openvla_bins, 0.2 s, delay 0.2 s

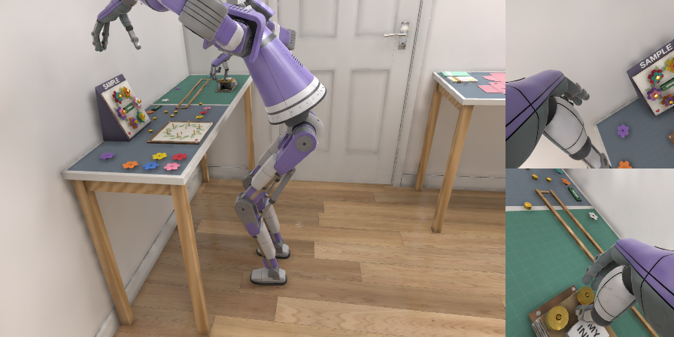R -176 -490 1920, 5 88 48, -95 19 -26, 31, tips 15 24 124, 24 70 125, 7 70 125, -10 40 66. L -410 -378 1083, 5 88 48, 98 4 -18, 96, tips 15 12 123, 21 -106 124, 4 -106 125, -13 -107 122. Base. Camera 1346, -5 -88 -48

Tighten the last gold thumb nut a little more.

129 127 128 128 128 128 57 128 128 128 128 128 128 128 127 128 128 128 128 128 128 128 128 128 128 255 128 128 128 128 128 128 128 128 128 128 128 128 128 128 128
